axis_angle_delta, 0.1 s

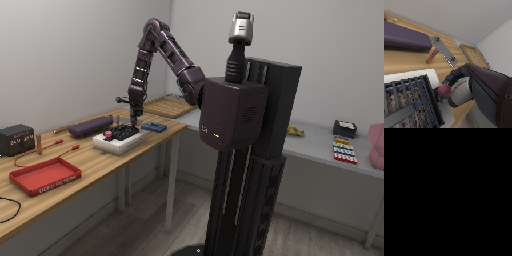R 165 -518 91, 0 0 -100, -45 -89 0, 22, tips 14 21 104, 20 55 106, 5 57 105, -8 36 47, -18 35 42. Base. Camera 713 639 543, -58 -74 -34, -80 59 11

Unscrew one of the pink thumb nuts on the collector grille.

position: -0.3 0.2 0.0; rotation: 0.02 0.00 1.00 27.5; gripper: 0.7; thumb: 0.0 1.9 -0.6; index: -0.1 -0.8 -0.2; middle: 0.0 -0.7 -0.2; ring: 0.0 0.0 0.0; little: 0.1 -0.1 0.1
base: 0.0 0.0 0.0
